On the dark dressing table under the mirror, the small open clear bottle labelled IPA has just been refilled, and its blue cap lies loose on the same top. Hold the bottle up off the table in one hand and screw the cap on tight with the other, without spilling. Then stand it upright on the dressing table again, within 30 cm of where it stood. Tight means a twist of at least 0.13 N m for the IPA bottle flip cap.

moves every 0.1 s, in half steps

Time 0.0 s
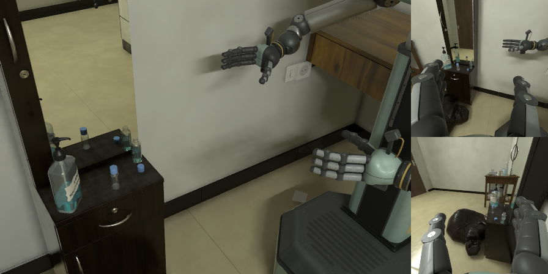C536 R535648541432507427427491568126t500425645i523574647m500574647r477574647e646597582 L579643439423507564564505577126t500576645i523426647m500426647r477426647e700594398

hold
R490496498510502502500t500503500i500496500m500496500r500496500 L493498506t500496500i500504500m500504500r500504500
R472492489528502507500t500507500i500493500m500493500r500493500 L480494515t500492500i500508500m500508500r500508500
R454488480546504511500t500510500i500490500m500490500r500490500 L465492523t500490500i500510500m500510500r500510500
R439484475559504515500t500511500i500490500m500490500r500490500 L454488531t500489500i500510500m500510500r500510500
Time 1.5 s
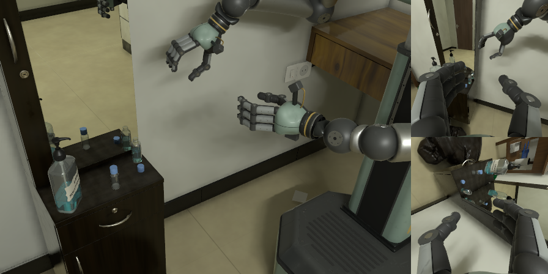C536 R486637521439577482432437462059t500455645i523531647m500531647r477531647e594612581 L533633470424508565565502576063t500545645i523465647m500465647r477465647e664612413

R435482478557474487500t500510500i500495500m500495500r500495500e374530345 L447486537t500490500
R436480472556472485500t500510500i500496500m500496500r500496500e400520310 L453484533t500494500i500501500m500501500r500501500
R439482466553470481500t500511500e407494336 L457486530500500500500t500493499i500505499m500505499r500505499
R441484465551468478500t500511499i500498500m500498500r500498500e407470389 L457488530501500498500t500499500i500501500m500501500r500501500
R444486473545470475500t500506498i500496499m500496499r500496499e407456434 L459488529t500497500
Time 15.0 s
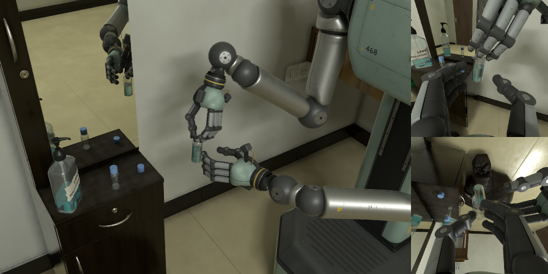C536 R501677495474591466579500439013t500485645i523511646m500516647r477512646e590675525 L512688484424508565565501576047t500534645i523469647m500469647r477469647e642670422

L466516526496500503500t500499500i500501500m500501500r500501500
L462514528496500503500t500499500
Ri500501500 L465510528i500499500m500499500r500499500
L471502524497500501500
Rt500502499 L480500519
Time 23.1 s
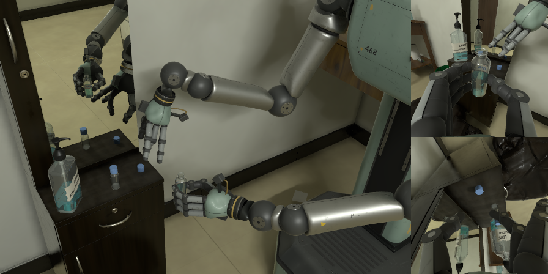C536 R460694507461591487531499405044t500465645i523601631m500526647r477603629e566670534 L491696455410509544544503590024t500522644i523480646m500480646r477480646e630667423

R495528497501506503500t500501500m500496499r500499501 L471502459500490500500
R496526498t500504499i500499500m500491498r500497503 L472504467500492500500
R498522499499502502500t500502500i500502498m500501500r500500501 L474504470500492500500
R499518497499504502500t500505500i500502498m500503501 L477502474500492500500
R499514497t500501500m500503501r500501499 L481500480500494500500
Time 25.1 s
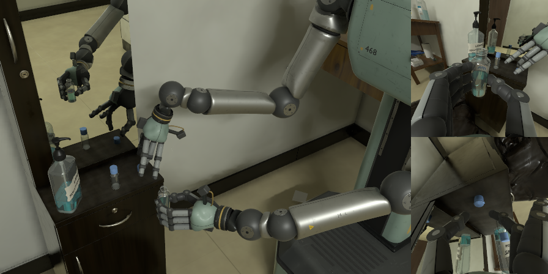C536 R458708505459591489527500404035t500472645i523599633m500525647r477603629e568670533 L481697445407510535535502593024t500522644i523480646m500480646r477480646e620662424

R496540494e500496482
R498534495502498501500
R499526497
R500512500500500500500
hold
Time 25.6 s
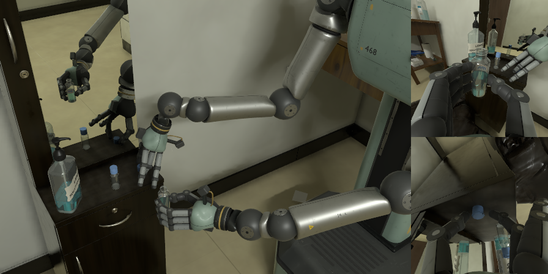C536 R457715504459591489527500404035t500472645i523599633m500525647r477603629e569670530 L481697445407510535535502593024t500522644i523480646m500480646r477480646e620662424

hold
hold
Rt500503500m500496500
Rt500505500m500495500
Rm500495500
Rt500505500m500495500
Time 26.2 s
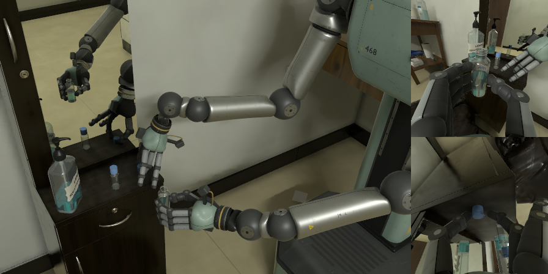C536 R457715504459591489527500404028t500476645i523599633m500521647r477603629e568670530 L481697445407509535535502593024t500522644i523480646m500480646r477480646e620662424

Rt500505500m500495500
Rt500505500m500495500
Rt500505500m500495500
Rt500505500m500495500
Rt500502499i500504497m500496498
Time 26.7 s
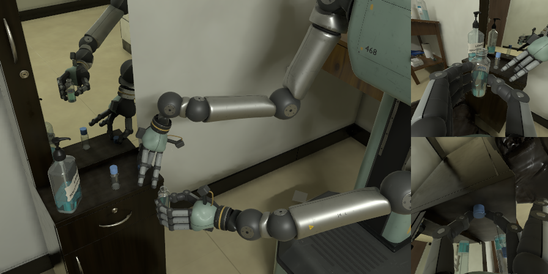C536 R457715504459591489527500404017t500481645i523599633m500516647r477603629e568670530 L481697445407509535535502593024t500522644i523480646m500480646r477480646e620662424

Rt500504498i500502498m500492496r500496503
Rt500507497i500498502m500487494r500494505
Rt500508497i500494505r500494505
Rt500508497i500494505m500488496r500494505
Ri500494505r500494505
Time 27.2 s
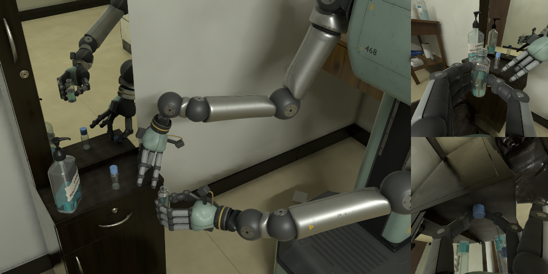C536 R457715504459591489527500404015t500482644i523595635m500514646r477595635e568670530 L481697445407509535535502593024t500522644i523480646m500480646r477480646e620662424

Rt500509497i500494505m500488496r500493505
Rm500487495r500493504
Ri500496503r500493504
R503488499i500497502r500493504
R504470500r500493504 Li500513495
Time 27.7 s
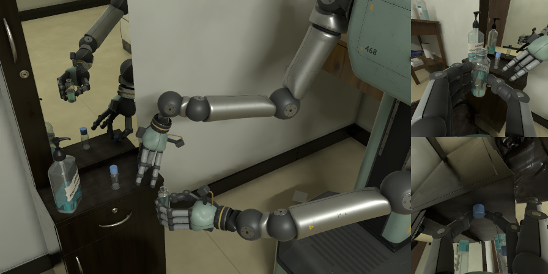C536 R457714504459591489527500404015t500482644i523589640m500514646r477585642e568670530 L481697445407510535535502593024t500522644i523480646m500480646r477480646e620662424

R510448498i500499500r500493504
R514432489500502500500 L503498499
R518422471500504500500i500498501r500497501
R521414450500506500500i500495503 L502500501
R527410433500508500500
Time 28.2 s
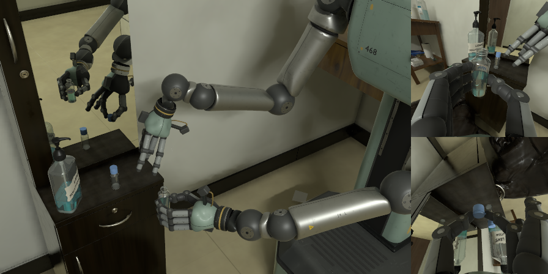C536 R461694496459590490524500403015t500482644i523585642m500514646r477579645e565669535 L481698445407509535535502593024t500522644i523481646m500480646r477480646e620662425

R530410423500510500500r500499500
R533412416500512500500
R536420411498512499500
R536432406498512499500 L503498499
R538444403501512498500
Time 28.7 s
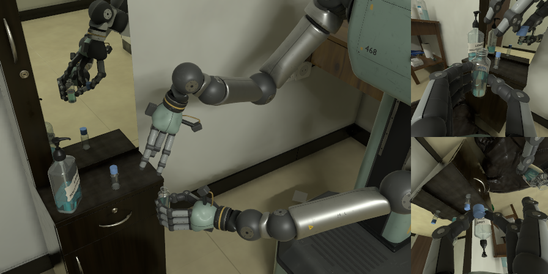C536 R470674473458590495512501401015t500482644i523583643m500514646r477578645e549661536 L481698445407509535535502593024t500522644i523481646m500480646r477480646e620662425

R536460406501512498500 L503500499
R535474408498510499500e470462446
R532488418498508499500
R529498430500508500500
R526506441499508502500
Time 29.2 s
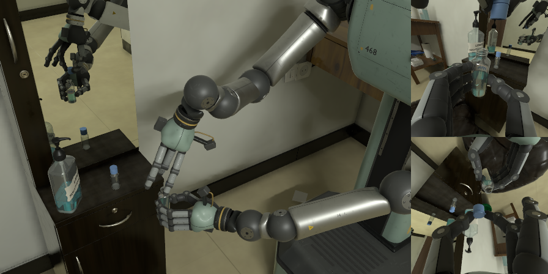C536 R478670451458591500503501400015t500482644i523583643m500514646r477578645e542651523 L481698445407509535535502593024t500522644i523481646m500480646r477480646e620662425

R519514456497506501500
R515520469498504499500 L502498501
R508524488
R504518497
R502508501
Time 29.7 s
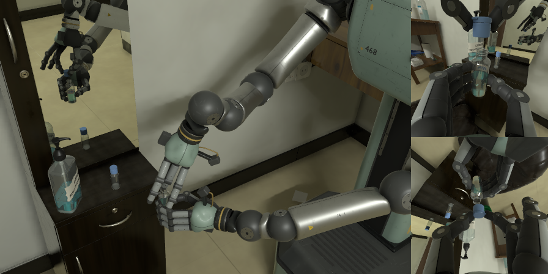C536 R480675445458591500500500400015t500482644i523583643m500514646r477578645e544651518 L481698445407509535535502593024t500522644i523481646m500480646r477480646e620662425

L502498501
hold
hold
hold
hold
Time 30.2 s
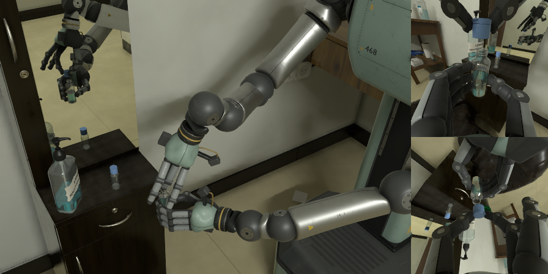C536 R480675445458591500500500400015t500482644i523583643m500514646r477578645e544651518 L481698445407509535535502593024t500522644i523481646m500480646r477480646e620662425

R499498502
hold
hold
hold
R502500501
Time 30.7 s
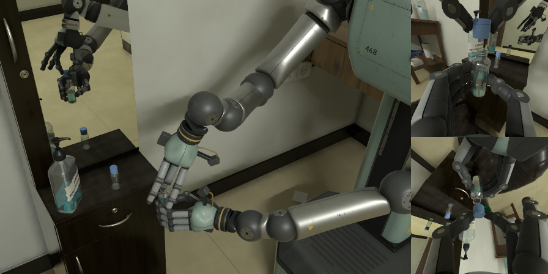C536 R480675445458591500500500400015t500482644i523583643m500514646r477578645e544651518 L481698445407509535535502593024t500522644i523481646m500480646r477480646e620662425

R501504503
R502508505501500503500
R502510505
R501510503501500503500
R502508501
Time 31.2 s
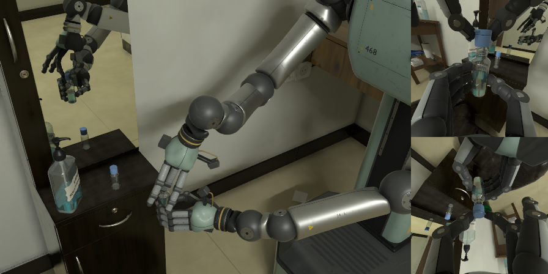C536 R480678446456590501500501400015t500482644i523583643m500514646r477578645e544652520 L481698445407509535535502593024t500522644i523481646m500480646r477480646e620662425

R502506501
R502504501
R502504501
R502504501
R502504501
